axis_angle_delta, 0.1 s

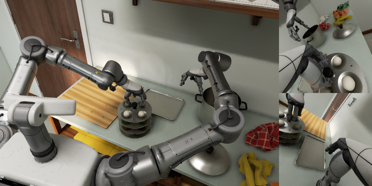R 702 -410 1048, 0 0 -100, 52 85 0, 104, tips 9 -10 133, 25 113 135, 7 113 135, -11 44 71. L 562 -132 993, -1 1 -100, -31 95 1, 37, tips 14 -24 134, 26 -77 135, 7 -78 135, -11 -44 72. Base. Camera -237 -385 1768, 74 21 -64, 27 -96 -1

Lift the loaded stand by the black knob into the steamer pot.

right position: 0.0 0.0 0.0; thumb: 0.0 0.1 0.0; index: 0.0 0.0 0.0; middle: 0.0 0.0 0.0; ring: 0.0 0.0 0.0
left position: -0.2 0.1 -0.1; rotation: -0.02 -0.01 1.00 19.0; gripper: 3.7; thumb: 0.0 0.0 0.0; middle: -0.1 0.0 0.0; ring: 0.0 0.1 -0.1
base: 0.0 0.0 0.0
